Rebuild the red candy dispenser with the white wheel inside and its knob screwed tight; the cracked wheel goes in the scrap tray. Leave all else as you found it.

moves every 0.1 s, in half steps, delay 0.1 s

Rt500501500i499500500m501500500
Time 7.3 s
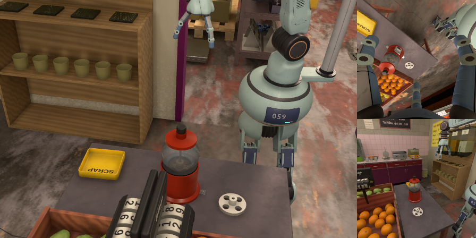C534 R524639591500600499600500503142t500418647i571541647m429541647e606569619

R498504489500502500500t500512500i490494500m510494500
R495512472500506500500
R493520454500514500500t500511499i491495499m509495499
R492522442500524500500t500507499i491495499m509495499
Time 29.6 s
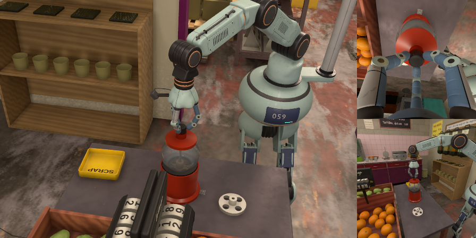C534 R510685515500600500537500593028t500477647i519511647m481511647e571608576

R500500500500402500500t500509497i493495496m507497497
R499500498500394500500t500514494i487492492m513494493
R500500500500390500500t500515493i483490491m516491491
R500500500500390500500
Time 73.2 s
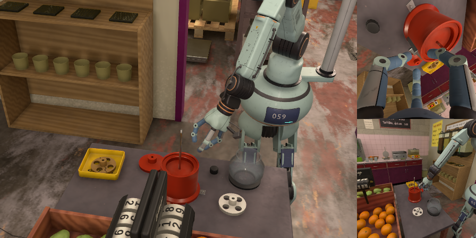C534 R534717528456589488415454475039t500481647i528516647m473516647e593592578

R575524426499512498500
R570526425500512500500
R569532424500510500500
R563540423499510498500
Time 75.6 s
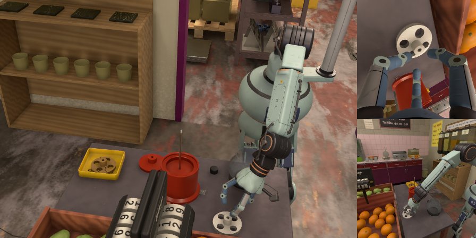C534 R554742479459589482419455462039t500481647i528516647m473516647e599627550

R499538496
R502524499
R501512502
R500504500
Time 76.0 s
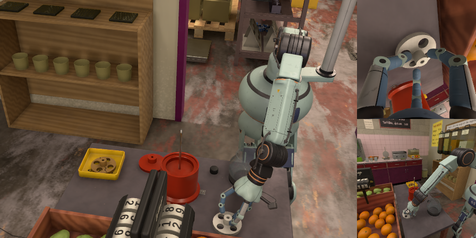C534 R554748478459589481420455460039t500481647i528516647m473516647e599631549

hold
hold
R499500498
R497500495497500499500
hold
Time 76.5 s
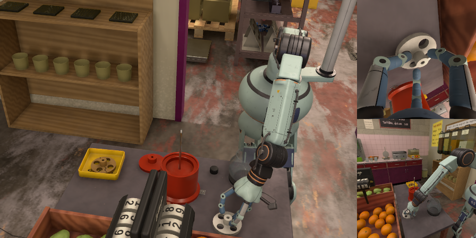C534 R553748478459589480420455460039t500481647i528516647m473516647e599631549

hold
hold
Rt500504500i492495502m508495502
hold
Ri492495502m508495502
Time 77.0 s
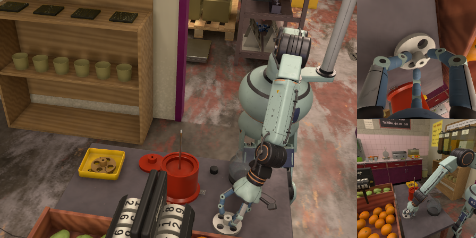C534 R553748477459589480420455461034t500483647i525515648m475515648e598631549

Ri490494500m510494500
Ri489494499m511493499
Ri489493499m512493498
Ri486493497m514493496
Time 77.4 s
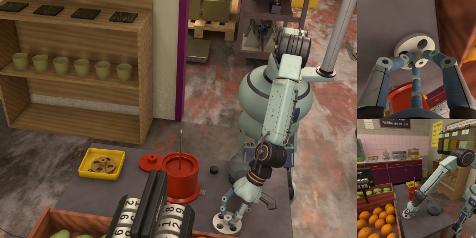C534 R553747477459589479420454461022t500485647i519510651m481509651e598631549

Rm515495495
Ri486496495
Rm514497495
Ri486496495
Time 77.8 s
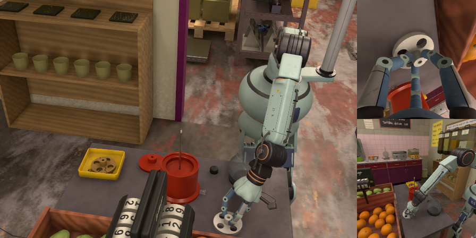C534 R553747477459589479420454461021t500485647i519508652m482507651e599631549

hold
R500502500
R500486500
R498464501
R495436503500494500500
R493414507502486499500
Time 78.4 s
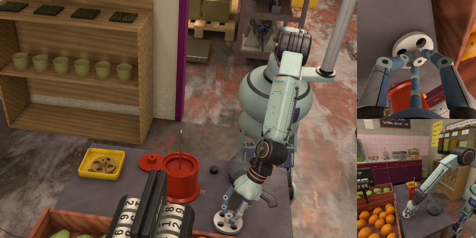C534 R553744477459589480420454460021t500484647i519507652m482507651e599628550

R487404513502476499500
R479404519500468500500
R472404526500464500500
R468406532502464499500
